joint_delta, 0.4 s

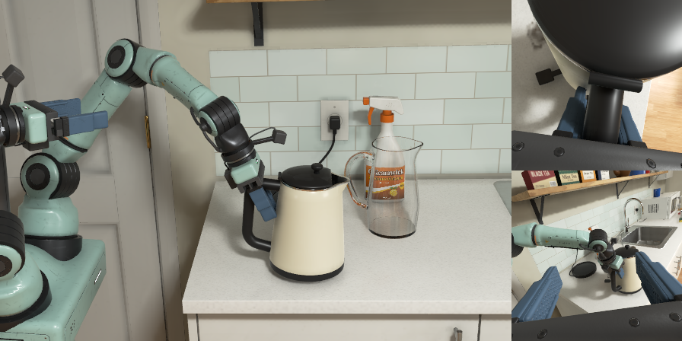R joints -18 -61 -11 132 34 43 119, 190 -179 1320, 75 65 -7, 66 -75 0, 94. L joints -13 31 23 91 127 -57 56, 491 9 1046, 41 0 -91, 0 -100 0, 28. Torso joints 340. Camera 580 -1472 1722, -7 93 -37, 100 6 -4

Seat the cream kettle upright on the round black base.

R501497500501499502501500 L489471510484504476490472
